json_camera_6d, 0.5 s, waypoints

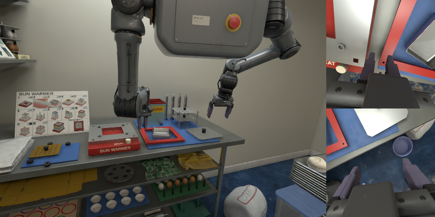R 308 38 990, -9 82 56, 99 3 12, 94. L -127 113 1072, -5 97 24, 92 -5 40, 26. Base. Camera 482, 5 -97 -25
{"right": {"position": [0.308, 0.038, 0.990], "rotation": [-0.084, -0.566, 0.820, 0.993, 0.025, 0.119], "gripper": 0.094}, "left": {"position": [-0.127, 0.113, 1.072], "rotation": [-0.399, -0.244, 0.884, 0.915, -0.049, 0.400], "gripper": 0.026}, "base": [0.000, 0.000, 0.000]}

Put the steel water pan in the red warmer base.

{"right": {"position": [0.308, 0.038, 0.991], "rotation": [-0.085, -0.565, 0.821, 0.992, 0.025, 0.120], "gripper": 0.094}, "left": {"position": [-0.067, 0.083, 1.165], "rotation": [-0.015, -0.244, 0.970, 0.999, 0.045, 0.027], "gripper": 0.026}, "base": [0.000, 0.000, 0.000]}
